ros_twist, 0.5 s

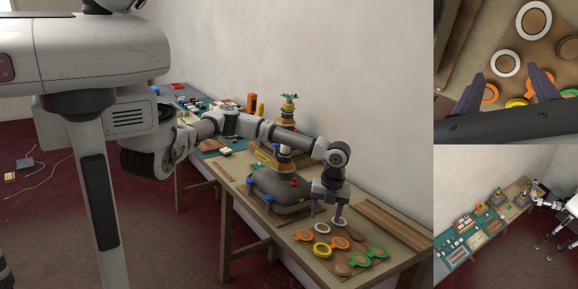R 772 -77 843, 0 -1 -100, 71 -70 0, 61. Base. Camera 92 -627 1470, 41 80 -43, 89 -45 2

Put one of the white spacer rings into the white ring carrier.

twist: {linear: {x: -0.002, y: -0.001, z: -0.057}, angular: {x: 0.00, y: 0.00, z: 0.00}}
gripper: {position: 0.061}
cmd_vel: {linear: {x: 0.000, y: 0.000}, angular: {z: 0.000}}
